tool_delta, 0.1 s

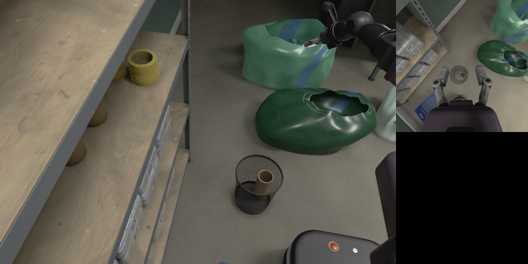R 417 647 946, -35 72 60, 86 0 50, 49. Camera 1743, 1 77 63, 100 -2 0

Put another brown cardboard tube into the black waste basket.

R506488504502501499500
